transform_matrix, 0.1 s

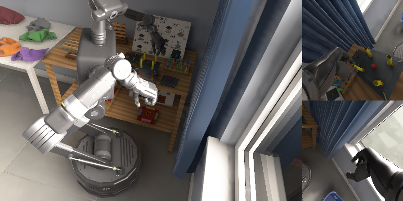R 206 -336 1129, 0 0 -100, 100 9 0, 23, tips 15 20 125, 15 73 125, 7 44 74, -10 40 66, -22 39 59. L 364 327 932, 2 -4 -100, -62 79 -4, 2, tips 15 -34 124, 16 -57 126, 7 -45 64, -10 -43 57, -22 -41 52. Base. Camera 105 -950 1757, 14 70 -70, 99 -12 8
right matrix: -0.085 0.996 0.003 0.206 0.996 0.085 -0.004 -0.336 -0.004 0.002 -1.000 1.129; gripper: 0.023; thumb: 0.015 0.020 0.125; index: 0.015 0.073 0.125; middle: 0.007 0.044 0.074; ring: -0.010 0.040 0.066; little: -0.022 0.039 0.059
left matrix: -0.788 -0.615 0.017 0.364 -0.616 0.787 -0.038 0.327 0.010 -0.040 -0.999 0.932; gripper: 0.002; thumb: 0.015 -0.034 0.124; index: 0.016 -0.057 0.126; middle: 0.007 -0.045 0.064; ring: -0.010 -0.043 0.057; little: -0.022 -0.041 0.052
base: 0.000 0.000 0.000

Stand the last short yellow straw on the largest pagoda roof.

right matrix: -0.085 0.996 0.002 0.206 0.996 0.085 -0.003 -0.336 -0.003 0.002 -1.000 1.129; index: 0.015 0.074 0.125; little: -0.021 0.039 0.059
left matrix: -0.788 -0.616 0.017 0.364 -0.616 0.787 -0.037 0.327 0.009 -0.039 -0.999 0.926; gripper: 0.000; thumb: 0.016 -0.041 0.122; index: 0.017 -0.050 0.123; little: -0.021 -0.041 0.052
